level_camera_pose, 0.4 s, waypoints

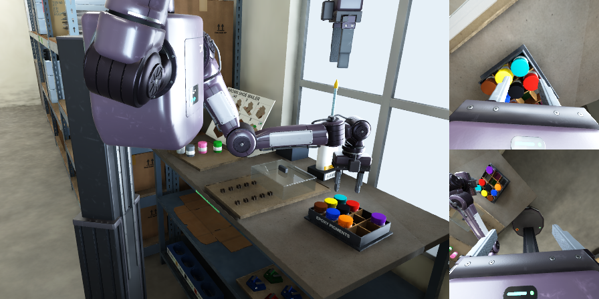R 243 67 744, 0 100 0, -16 0 -99, 110. L 413 506 1012, -1 100 0, 99 1 -10, 56. Base. Camera 608, 1 35 94, 100 -1 0
R561517436500600500484500401110 L603627503499600500599501490056 B500500500

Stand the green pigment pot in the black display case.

L581623532500600500598500517056
